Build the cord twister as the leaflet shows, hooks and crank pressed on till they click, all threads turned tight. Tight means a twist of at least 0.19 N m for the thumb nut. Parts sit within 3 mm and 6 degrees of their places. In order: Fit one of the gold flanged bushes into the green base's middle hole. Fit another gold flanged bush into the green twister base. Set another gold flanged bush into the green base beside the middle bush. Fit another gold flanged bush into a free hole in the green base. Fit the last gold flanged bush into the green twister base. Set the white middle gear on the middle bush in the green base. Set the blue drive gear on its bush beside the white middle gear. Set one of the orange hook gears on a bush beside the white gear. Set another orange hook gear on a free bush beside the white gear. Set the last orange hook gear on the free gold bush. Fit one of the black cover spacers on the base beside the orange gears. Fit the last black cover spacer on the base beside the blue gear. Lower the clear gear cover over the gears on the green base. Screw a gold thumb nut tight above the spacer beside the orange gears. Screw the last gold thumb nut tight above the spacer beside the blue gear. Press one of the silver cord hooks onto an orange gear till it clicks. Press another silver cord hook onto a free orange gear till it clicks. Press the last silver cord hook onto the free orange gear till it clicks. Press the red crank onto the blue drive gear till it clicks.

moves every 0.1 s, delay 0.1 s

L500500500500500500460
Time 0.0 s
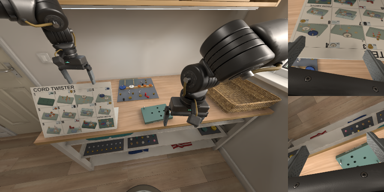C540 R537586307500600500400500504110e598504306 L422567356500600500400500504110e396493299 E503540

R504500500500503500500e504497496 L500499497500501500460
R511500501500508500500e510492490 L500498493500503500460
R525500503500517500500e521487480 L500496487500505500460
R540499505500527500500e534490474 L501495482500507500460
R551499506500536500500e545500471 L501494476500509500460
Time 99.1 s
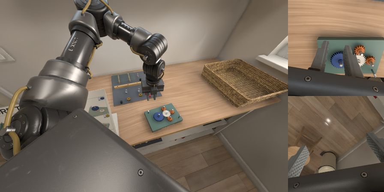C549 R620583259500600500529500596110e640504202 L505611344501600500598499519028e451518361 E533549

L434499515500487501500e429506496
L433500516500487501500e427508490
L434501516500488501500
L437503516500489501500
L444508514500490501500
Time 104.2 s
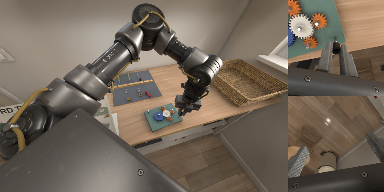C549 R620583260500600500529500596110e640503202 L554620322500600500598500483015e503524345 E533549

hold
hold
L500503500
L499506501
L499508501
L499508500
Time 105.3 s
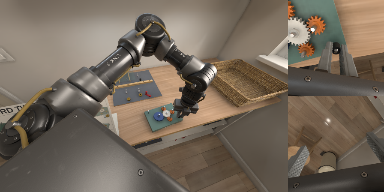C549 R620583260500600500529500596110e639503202 L553628322500600500598500483015e504530346 E533549

hold
hold
L500500500
hold
L500500500500500501510
hold
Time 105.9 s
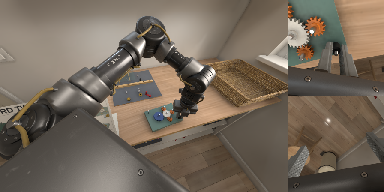C549 R620583260500600500529500596110e640503202 L553630323500600500598500483015e505531346 E533549

hold
hold
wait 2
L500492500500500500503
L500482500
L498467503500499499500
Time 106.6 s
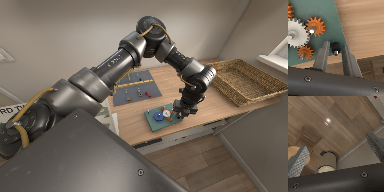C549 R620583259500600500529500596110e639503202 L553628322500600500598500483028e504529346 E533549

L493459510500497500500e483469501
L482469527500489500500e471476510
L471487544500482500500
L465499555500478500500
L464501557500478500500
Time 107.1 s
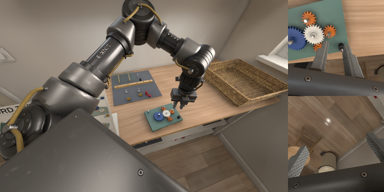C549 R620583260500600500529500596110e639503202 L547615333500600500600500496028e493520351 E533549

L464501556500478500500
L464499553500478500500e460502515
L465499553500478501500
L464500555500478501500
L464501555500478500500
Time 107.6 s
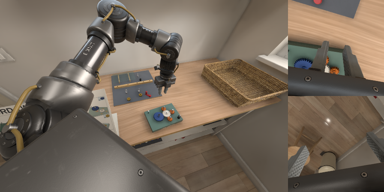C549 R620583260500600500529500596110e640504202 L527615363500600500592500539028e468523361 E533549

L464500556501478500500
L464500555501477500500
L465500554501478500500e483504503
L465500554501478500500
L466499555500478500500
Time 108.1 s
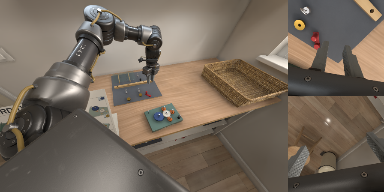C549 R620583259500600500529500596110e640503202 L510615389500600500573500568028e458526363 E533549

L466500554500478500500
L468503550501480501500
L477513536501486501500
L488523520501492500500
L496526508
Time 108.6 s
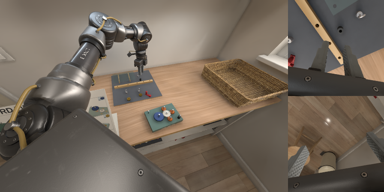C549 R620583259500600500529500596110e640503202 L494617413500600500545500589028e459532364 E533549

L499522502
L500513500500500500500
hold
hold
hold
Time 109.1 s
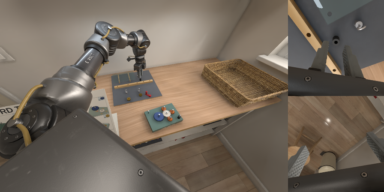C549 R620583259500600500529500596110e640503202 L493625416500600500543500590028e460539365 E533549

L500500500
L500502500
L500509500
L500516500
L500520500
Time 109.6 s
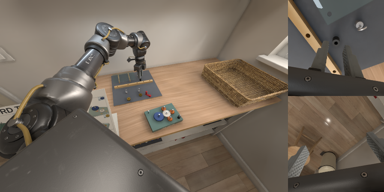C549 R620583260500600500529500596110e640503202 L493629416500600500543500590028e460541366 E533549

L500519500
L500512500
L500505499
hold
L500499500500500500479
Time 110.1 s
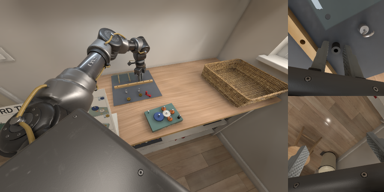C549 R620583259500600500529500596110e640503202 L493634415500600500543500590028e461544366 E533549

hold
L500500500
hold
hold
hold
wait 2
